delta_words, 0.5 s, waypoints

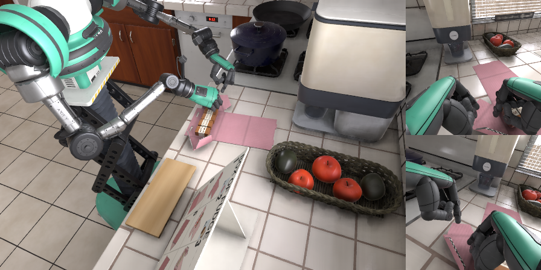R -9 690 821, 23 90 38, 95 -13 -28, 0, tips 21 44 81, 17 47 124, 6 44 74, -10 40 66, -22 39 60. L 23 661 863, -14 84 -52, -95 3 31, 0, tips 21 -44 80, 17 -48 124, 6 -44 75, -10 -40 66, -23 -39 60. Base. Camera 723, -6 72 69, 100 8 0

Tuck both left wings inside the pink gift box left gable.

R left 26 up 1 away 9 tipaway 2 tipleft 6t500500500i500500500m500500500r500500500l500500500 L right 47 down 33 away 7 tipaway 14 cw 1 tipleft 10t500500500i500500500m500501500r500500500l500500500 B500500500
